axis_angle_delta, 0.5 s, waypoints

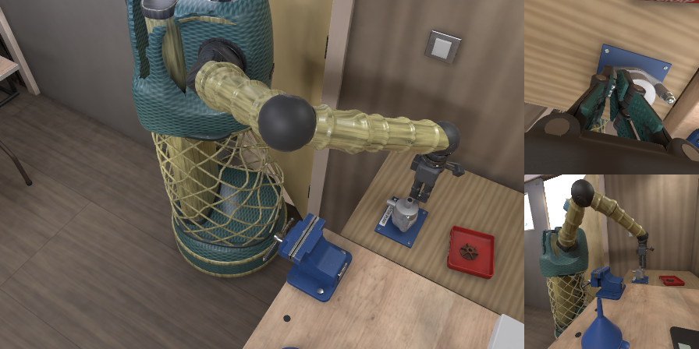R 721 -342 106, 2 1 -100, -34 -94 -1, 8. Base. Camera 468 -1265 1199, -15 62 -77, 97 23 0

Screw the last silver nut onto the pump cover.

position: -0.1 -0.1 -0.3; rotation: 0.01 0.01 -1.00 61.8; gripper: 0.0
base: 0.0 0.0 0.0
